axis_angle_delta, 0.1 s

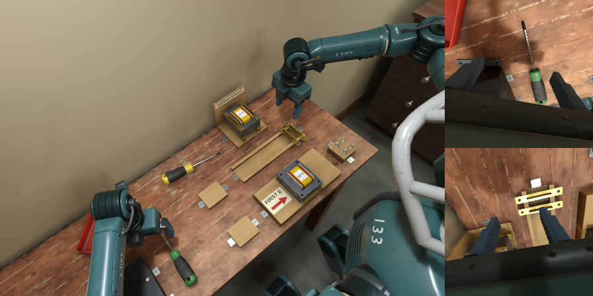R 516 -175 94, 0 0 -100, -100 1 0, 62. L 454 371 85, -2 -2 -100, -50 -87 2, 104. Base. Camera 143 298 787, 47 -28 -84, -61 -78 -9

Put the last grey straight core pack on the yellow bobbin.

right position: 0.0 0.0 0.1
left position: 1.8 5.2 -1.4; rotation: 0.02 -0.02 1.00 8.2
base: 0.0 0.0 0.0
